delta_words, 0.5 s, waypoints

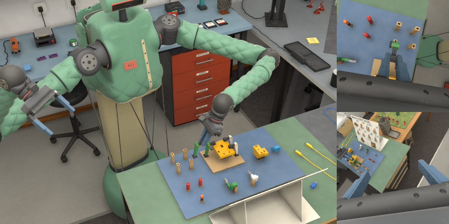R -400 845 972, 68 67 -29, -44 6 -90, 110. L 103 1219 1229, -40 90 -16, -37 0 93, 14. Base. Camera 1395, -3 65 76, 100 4 0

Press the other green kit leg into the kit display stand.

R near 1 tipaway 0 L right 75 down 52 away 24 tipaway 0 close 14 B500500500
